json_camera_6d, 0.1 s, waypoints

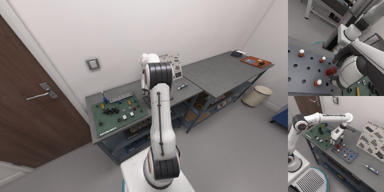R 56 1 827, -1 71 70, 20 69 -70, 44, tips 21 34 176, 34 100 177, 9 98 178, -14 57 89, -31 57 80. Base. Head -28 45. Camera 658, 0 -71 -70
{"arm": {"position": [0.056, 0.001, 0.827], "rotation": [0.980, -0.133, 0.148, 0.199, 0.690, -0.696], "gripper": 0.044, "thumb": [0.021, 0.034, 0.176], "index": [0.034, 0.100, 0.177], "middle": [0.009, 0.098, 0.178], "ring": [-0.014, 0.057, 0.089], "little": [-0.031, 0.057, 0.080]}, "base": [0.000, 0.000, 0.000], "head": [-0.493, 0.778]}

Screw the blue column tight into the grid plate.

{"arm": {"position": [0.055, -0.006, 0.819], "rotation": [0.817, -0.400, 0.415, 0.576, 0.569, -0.587], "gripper": 0.040, "thumb": [0.021, 0.036, 0.176], "index": [0.034, 0.098, 0.178], "middle": [0.009, 0.098, 0.179], "ring": [-0.014, 0.057, 0.093], "little": [-0.031, 0.057, 0.083]}, "base": [0.000, 0.000, 0.001], "head": [-0.492, 0.778]}
